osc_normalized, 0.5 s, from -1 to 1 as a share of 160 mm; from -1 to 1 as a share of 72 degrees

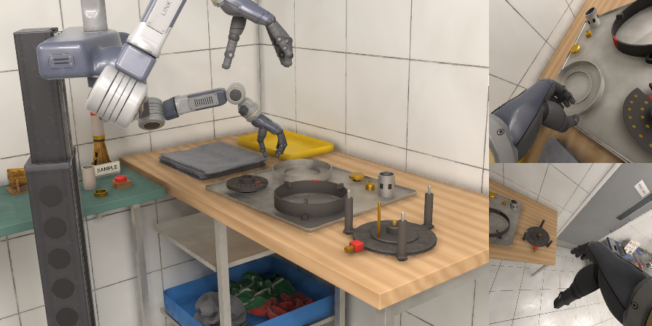R 367 -429 490, 0 0 -100, 100 0 0, 96, tips 15 -12 123, 21 106 124, 4 106 125, -13 107 122, -28 104 102. L 545 341 79, 0 0 -100, -98 20 0, 23, tips 15 -28 124, 21 -66 125, 4 -66 126, -12 -67 122, -28 -69 109. Base. Camera 153 -1653 647, 14 95 -28, 99 -16 -4

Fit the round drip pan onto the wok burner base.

[0.000, 0.000, 0.000, 0.000, 0.000, 0.000, -1.00, 0.000, 0.000, 0.000, 0.000, 0.000, 0.000, 0.000, 0.000, 0.000, 0.000, 0.000, 0.000, 0.000, 0.000, 0.000, -0.004, -0.048, -0.291, -0.003, -0.005, 0.000, 0.51, 0.000, 0.000, 0.000, 0.000, 0.000, 0.000, 0.000, 0.000, 0.000, 0.000, 0.000, 0.000, 0.000, 0.000, 0.000, 0.000, 0.000, 0.000]
